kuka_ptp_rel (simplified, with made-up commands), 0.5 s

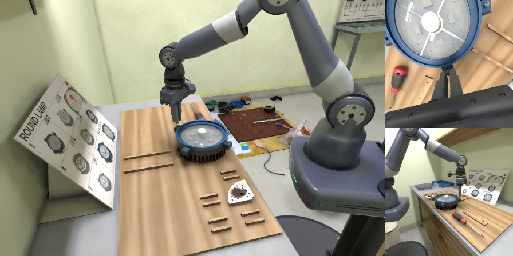R joints 7 43 73 0 64 15, 572 -66 107, 0 0 -100, 39 92 0, 8. Torso joints 501. Camera 384 696 545, 15 -84 -52, -99 -16 -2

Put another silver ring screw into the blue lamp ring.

PTP_REL {A1 1.40, A2 0.02, A3 0.87, A4 2.78, A5 -1.93, A6 -2.65}
GRIP(0.0)
